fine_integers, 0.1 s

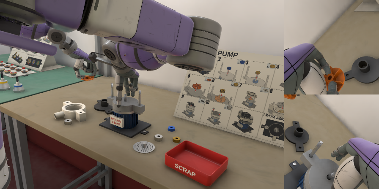R 469 2 108, 0 -1 -100, 94 33 -1, 96, tips 15 -12 123, 24 106 124, 7 106 125, -10 40 66. L 532 266 115, 0 0 -100, -95 32 0, 8, tips 18 -30 106, 18 -62 108, 6 -44 68, -10 -42 60. Base. Camera -167 -525 416, 77 55 -33, 59 -81 3
46947,231,10799,18113,25655,-113,9600,1544,-1242,12280,2389,10561,12435,660,10634,12507,-984,4028,6574,53152,26564,11532,-18338,25473,19,811,1794,-3010,10627,1768,-6250,10837,621,-4392,6796,-988,-4159,5991,0,0,0

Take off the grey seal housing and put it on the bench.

46975,165,9498,18111,25661,-9,9600,1537,-1252,12277,2420,10608,12400,653,10667,12480,-986,4027,6583,53775,29116,7001,-19261,24799,13,447,1783,-3178,10520,1848,-5868,10669,621,-4392,6695,-988,-4132,5949,2,-3,0
